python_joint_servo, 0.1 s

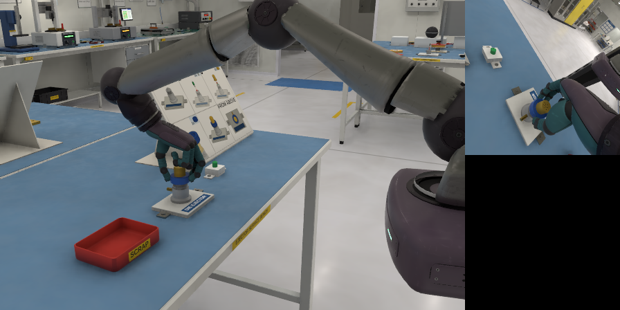R joints 19 66 19 48 -33 102 157, 586 -184 71, 0 0 -100, -94 -34 0, 37, tips 15 21 124, 24 73 125, 6 73 125, -10 40 63, -21 40 57. Torso joints 651. Base. Camera 232 711 444, 24 -92 -32, -97 -25 -1
arm.servo_j([0.337, 1.150, 0.323, 0.840, -0.576, 1.784, 2.738])
arm.gripper.move(0.037)
arm.move_thumb(0.015, 0.021, 0.124)
arm.move_index(0.024, 0.073, 0.125)
arm.move_middle(0.006, 0.073, 0.125)
arm.move_ring(-0.010, 0.040, 0.063)
arm.move_little(-0.021, 0.040, 0.057)
torso.move(0.651)
base.move(0.000, 0.000, 0.000)

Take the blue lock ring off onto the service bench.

arm.servo_j([0.325, 1.095, 0.321, 0.953, -0.661, 1.688, 2.607])
arm.gripper.move(0.022)
arm.move_thumb(0.017, 0.041, 0.119)
arm.move_index(0.023, 0.062, 0.123)
arm.move_middle(0.006, 0.062, 0.122)
arm.move_ring(-0.010, 0.040, 0.061)
arm.move_little(-0.020, 0.040, 0.055)
